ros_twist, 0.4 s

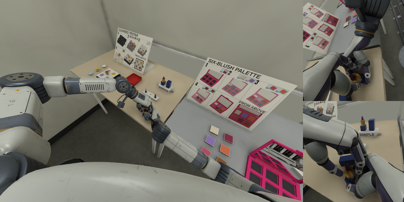R 454 102 16, 27 70 -67, 93 -36 -1, 13, tips 15 28 124, 16 65 125, 7 45 62, -10 43 56, -22 42 51. L 453 105 58, 0 0 -100, -3 100 0, 24, tips 16 -27 125, 24 -65 125, 6 -66 125, -9 -40 62, -21 -39 56. Base. Head 9 52. Camera 124 12 593, 61 9 -79, 15 -99 0

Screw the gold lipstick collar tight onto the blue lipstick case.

right_twist: {linear: {x: 0.000, y: 0.000, z: 0.000}, angular: {x: 0.00, y: 0.00, z: 0.00}}
right_gripper: {position: 0.000}
right_thumb: {thumb_x: 0.000, thumb_y: 0.000, thumb_z: 0.000}
right_index: {index_x: 0.000, index_y: 0.000, index_z: 0.000}
right_middle: {middle_x: 0.000, middle_y: 0.000, middle_z: 0.000}
right_ring: {ring_x: 0.000, ring_y: 0.000, ring_z: 0.000}
right_little: {little_x: 0.000, little_y: 0.000, little_z: 0.000}
left_twist: {linear: {x: 0.000, y: -0.002, z: 0.000}, angular: {x: -0.03, y: -0.01, z: 0.83}}
left_gripper: {position: 0.003}
left_thumb: {thumb_x: -0.002, thumb_y: -0.013, thumb_z: 0.000}
left_index: {index_x: 0.000, index_y: 0.013, index_z: 0.000}
left_middle: {middle_x: -0.001, middle_y: 0.013, middle_z: -0.001}
left_ring: {ring_x: -0.002, ring_y: 0.000, ring_z: 0.010}
left_little: {little_x: 0.000, little_y: 0.000, little_z: 0.010}
cmd_vel: {linear: {x: 0.000, y: 0.000}, angular: {z: 0.000}}
head: {pan: 0.00, tilt: 0.00}
